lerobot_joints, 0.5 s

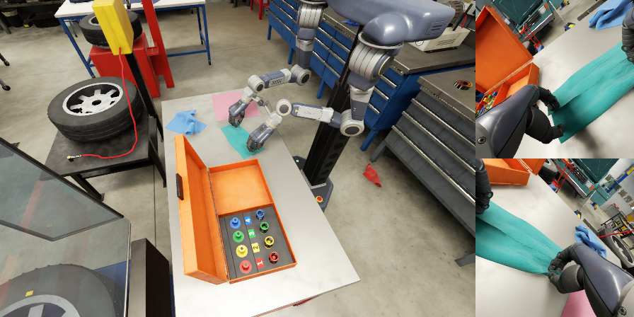R joints -58 -4 43 96 -1 -57 6, 447 -111 15, 0 0 -100, 98 19 0, 0, tips 16 44 122, 23 57 125, 6 56 124, -10 43 56, -22 41 51. L joints 21 -10 -48 101 -34 -65 46, 404 85 25, 3 1 -100, -97 -24 -3, 35, tips 14 -22 124, 24 -72 125, 6 -72 125, -10 -40 66, -22 -39 60. Torso joints 681. Base. Camera 670 765 817, -16 -62 -77, -97 26 -1
{"right_j1.pos": -58.4, "right_j2.pos": -3.5, "right_j3.pos": 42.7, "right_j4.pos": 96.5, "right_j5.pos": -0.9, "right_j6.pos": -56.9, "right_j7.pos": 5.8, "right_grip.pos": 0, "right_thumb_x.pos": 15.7, "right_thumb_y.pos": 43.9, "right_thumb_z.pos": 121.9, "right_index_x.pos": 23.0, "right_index_y.pos": 56.6, "right_index_z.pos": 124.5, "right_middle_x.pos": 6.0, "right_middle_y.pos": 55.7, "right_middle_z.pos": 123.8, "right_ring_x.pos": -9.7, "right_ring_y.pos": 43.0, "right_ring_z.pos": 55.8, "right_little_x.pos": -21.7, "right_little_y.pos": 41.3, "right_little_z.pos": 51.2, "left_j1.pos": 20.9, "left_j2.pos": -9.9, "left_j3.pos": -48.3, "left_j4.pos": 100.7, "left_j5.pos": -34.3, "left_j6.pos": -65.1, "left_j7.pos": 45.7, "left_grip.pos": 37, "left_thumb_x.pos": 14.5, "left_thumb_y.pos": -21.8, "left_thumb_z.pos": 124.2, "left_index_x.pos": 23.6, "left_index_y.pos": -72.0, "left_index_z.pos": 125.2, "left_middle_x.pos": 6.3, "left_middle_y.pos": -72.1, "left_middle_z.pos": 125.3, "left_ring_x.pos": -9.8, "left_ring_y.pos": -39.9, "left_ring_z.pos": 66.1, "left_little_x.pos": -21.6, "left_little_y.pos": -39.3, "left_little_z.pos": 59.7, "t1.pos": 680.6, "forward.pos": 0.0, "left.pos": 0.0, "turn_left.pos": 0.0}

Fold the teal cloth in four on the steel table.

{"right_j1.pos": -58.4, "right_j2.pos": -3.5, "right_j3.pos": 42.7, "right_j4.pos": 96.3, "right_j5.pos": -0.9, "right_j6.pos": -56.8, "right_j7.pos": 5.8, "right_grip.pos": 0, "right_thumb_x.pos": 17.9, "right_thumb_y.pos": 63.7, "right_thumb_z.pos": 112.5, "right_index_x.pos": 20.9, "right_index_y.pos": 44.5, "right_index_z.pos": 119.5, "right_middle_x.pos": 5.4, "right_middle_y.pos": 45.6, "right_middle_z.pos": 118.7, "right_ring_x.pos": -9.8, "right_ring_y.pos": 43.2, "right_ring_z.pos": 55.6, "right_little_x.pos": -21.3, "right_little_y.pos": 41.6, "right_little_z.pos": 51.9, "left_j1.pos": 20.9, "left_j2.pos": -10.0, "left_j3.pos": -48.1, "left_j4.pos": 99.9, "left_j5.pos": -34.4, "left_j6.pos": -64.3, "left_j7.pos": 46.1, "left_grip.pos": 37, "left_thumb_x.pos": 14.7, "left_thumb_y.pos": -21.9, "left_thumb_z.pos": 124.1, "left_index_x.pos": 23.8, "left_index_y.pos": -71.7, "left_index_z.pos": 125.2, "left_middle_x.pos": 6.2, "left_middle_y.pos": -71.6, "left_middle_z.pos": 125.2, "left_ring_x.pos": -10.0, "left_ring_y.pos": -39.8, "left_ring_z.pos": 65.7, "left_little_x.pos": -21.4, "left_little_y.pos": -39.3, "left_little_z.pos": 59.8, "t1.pos": 680.5, "forward.pos": 0.0, "left.pos": 0.0, "turn_left.pos": 0.0}
